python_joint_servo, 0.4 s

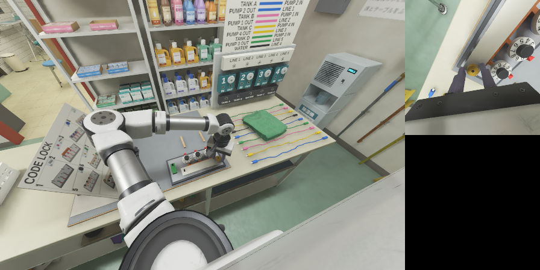R joints -25 99 100 124 88 77 126, 563 -235 66, 0 0 -100, 70 72 0, 34. Torso joints 638. Base. Camera 244 -29 630, 64 -24 -73, -36 -93 0
arm.servo_j([-0.431, 1.733, 1.743, 2.164, 1.532, 1.338, 2.196])
arm.gripper.move(0.034)
torso.move(0.638)
base.move(0.000, 0.000, 0.000)

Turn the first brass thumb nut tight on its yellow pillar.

arm.servo_j([-0.426, 1.752, 1.755, 2.163, 1.521, 1.320, 1.297])
